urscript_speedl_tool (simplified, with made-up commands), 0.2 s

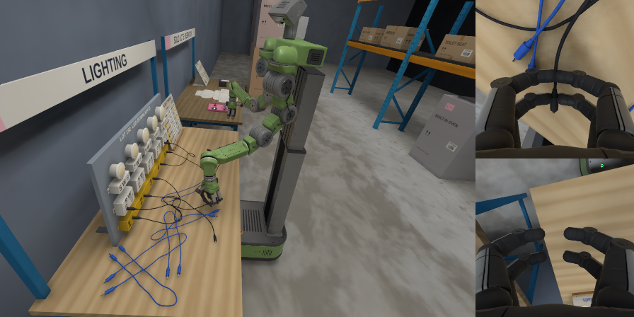R 16 717 1742, 0 100 0, -16 0 -99, 22, tips 18 -19 131, 18 19 131, -18 19 131, -18 -20 131. L -56 827 847, 8 99 -8, -74 11 66, 0, tips 18 6 129, 18 -4 129, -18 -11 129, -18 11 129. Base. Camera 1636, 5 54 84, 100 -10 0

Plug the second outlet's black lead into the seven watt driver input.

right: speedl(in_tool([0.000, 0.000, 0.000, 0.00, 0.00, 0.00]), a=5)
right: rq_move(210)
right: set_thumb([0.000, 0.000, 0.000])
right: set_index([0.000, 0.000, 0.000])
right: set_middle([0.000, 0.000, 0.000])
right: set_ring([0.000, 0.000, 0.000])
left: speedl(in_tool([0.000, -0.003, -0.057, 0.00, 0.03, 0.26]), a=5)
left: rq_move(255)
left: set_thumb([0.000, 0.000, 0.000])
left: set_index([0.000, 0.000, 0.000])
left: set_middle([0.000, 0.000, 0.000])
left: set_ring([0.000, 0.000, 0.000])
set_base([0.000, 0.000, 0.00])
